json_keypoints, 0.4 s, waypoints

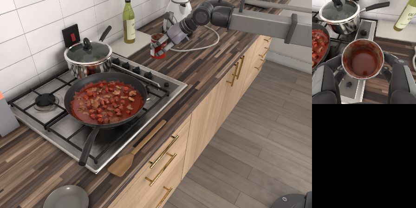R 876 -501 148, 60 -37 -71, -52 -85 0, 54, tips 18 -37 146, 18 33 146, -18 36 147, -18 -39 146. Camera 1077 492 703, -15 -74 -66, -98 17 3
{"arm": {"points": [804.0, -457.1, 233.3, 895.2, -469.8, 147.9, 856.4, -532.9, 148.0], "thumb": [18.5, -36.6, 146.4], "index": [18.4, 33.4, 146.5], "middle": [-18.4, 36.0, 146.6], "ring": [-18.4, -39.1, 146.4]}}

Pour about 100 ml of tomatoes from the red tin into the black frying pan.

{"arm": {"points": [877.4, -405.7, 234.6, 965.4, -417.4, 148.6, 941.3, -471.3, 151.6], "thumb": [18.4, -25.5, 144.6], "index": [18.4, 15.9, 142.8], "middle": [-18.4, 19.2, 143.8], "ring": [-18.4, -21.9, 143.7]}}
